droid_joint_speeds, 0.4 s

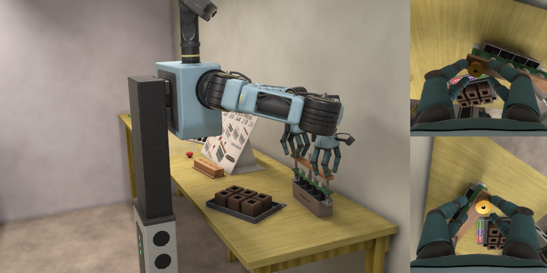R joints 73 56 -83 111 -102 86 28, 444 -219 177, 1 0 -100, -89 -45 -1, 38, tips 18 -26 131, 19 28 132, -19 29 132, -19 -29 132. L joints 76 16 -86 87 -104 90 -8, 463 2 179, 0 0 -100, 19 -98 0, 35, tips 18 25 131, 19 -26 131, -19 -25 131, -19 25 131. Torso joints 834. Base. Camera -352 -1272 622, 32 92 -24, 94 -34 -4

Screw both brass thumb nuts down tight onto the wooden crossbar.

[0.03, 0.14, -0.05, 0.07, 0.02, -0.05, -2.12, 0.68, 0.000, 0.000, 0.000, 0.000, 0.000, 0.000, 0.000, -0.003, -0.002, 0.000, 0.005, -0.001, -0.08, -0.17, 0.12, -0.25, -0.11, 0.07, 1.94, 0.69, 0.000, 0.000, 0.000, 0.000, 0.003, -0.001, 0.000, 0.000, 0.000, 0.000, 0.000, 0.000, 0.000, 0.000, 0.000, 0.000]
